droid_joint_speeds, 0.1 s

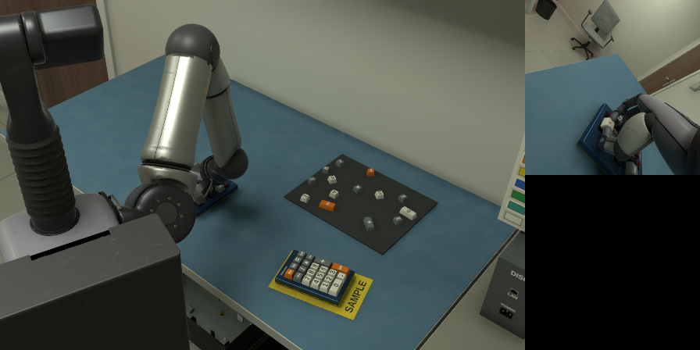R joints 142 27 -41 127 -76 50 14, 371 -328 831, 15 5 -99, 93 33 16, 5, tips 15 26 91, 15 51 92, 6 37 58, -8 35 52. Torso joints 722. Base. Camera -682 65 1787, 68 -38 -62, -48 -88 1

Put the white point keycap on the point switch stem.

[0.00, 0.00, 0.00, 0.00, 0.00, 0.00, 0.00, 0.95, 0.000, -0.014, 0.004, -0.001, 0.016, 0.003, 0.000, 0.000, 0.000, 0.000, 0.000, 0.000, 0.000, 0.000, 0.000, 0.00]
